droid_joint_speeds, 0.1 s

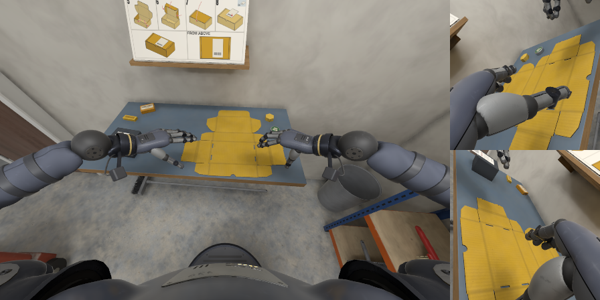R joints 38 74 -49 129 82 -34 -9, 440 -170 1003, 19 28 -94, 54 77 34, 96, tips 15 -12 123, 21 106 124, 4 106 125, -13 107 122, -28 104 102. L joints 36 74 -45 129 82 -35 -9, 440 171 1005, 19 -28 -94, -54 77 -34, 71, tips 77 -47 108, 25 -133 108, 4 -132 119, -14 -123 116, -32 -109 99. Torso joints 727. Base. Head 0 52. Camera 125 0 1431, 62 0 -79, 0 -100 0

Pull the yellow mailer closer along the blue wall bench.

[0.00, 0.00, 0.00, 0.00, 0.00, 0.00, 0.00, 0.00, 0.000, 0.000, 0.000, 0.000, 0.000, 0.000, 0.000, 0.000, 0.000, 0.000, 0.000, 0.000, 0.000, 0.000, 0.000, 0.00, 0.00, 0.00, 0.00, 0.00, 0.00, 0.00, 0.69, 0.014, 0.015, 0.011, -0.003, 0.021, 0.020, 0.010, 0.039, 0.032, 0.000, 0.000, 0.000, -0.017, -0.017, -0.020, 0.000, 0.000, 0.000, 0.00, 0.00, 0.00]
